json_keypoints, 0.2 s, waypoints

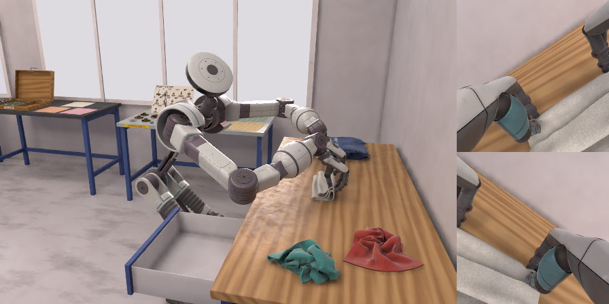R 823 13 856, -2 -1 -100, 99 16 -3, 3, tips 21 37 153, 29 60 154, 8 60 154. L 785 231 855, -3 0 -100, -99 -16 3, 4, tips 22 -34 153, 30 -59 154, 5 -59 154. Base. Camera 1023 -1729 1587, -38 87 -31, 92 40 0
{"right": {"points": [825.7, 14.1, 976.2, 811.6, 11.5, 856.5, 833.9, 15.0, 855.9], "thumb": [21.0, 36.9, 153.0], "index": [29.4, 59.8, 154.0], "middle": [8.1, 59.9, 154.0]}, "left": {"points": [788.2, 231.1, 974.5, 773.0, 228.6, 854.9, 796.9, 232.4, 854.3], "thumb": [21.9, -34.4, 153.2], "index": [29.6, -59.4, 153.8], "middle": [4.6, -58.5, 154.0]}, "base": [0.0, 0.0, 0.000]}

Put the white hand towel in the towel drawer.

{"right": {"points": [819.9, 12.0, 997.7, 810.5, 10.2, 877.7, 830.2, 13.5, 877.8], "thumb": [25.7, 74.3, 138.8], "index": [28.3, 37.0, 143.3], "middle": [7.2, 49.2, 148.1]}, "left": {"points": [781.9, 230.1, 996.3, 771.8, 228.9, 876.3, 791.6, 232.0, 876.3], "thumb": [25.0, -72.4, 139.2], "index": [28.5, -38.0, 143.2], "middle": [6.8, -48.9, 148.5]}}
